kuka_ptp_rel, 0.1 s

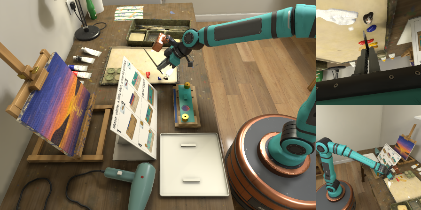R joints 41 3 113 39 28 -54, 661 -426 69, 67 -18 -72, 27 96 0, 5. Base. Camera 811 361 763, -10 -62 -78, -98 21 -4

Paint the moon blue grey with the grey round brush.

PTP_REL {A1 0.70, A2 0.10, A3 0.44, A4 3.91, A5 -1.32, A6 -3.92}
GRIP(0.0)
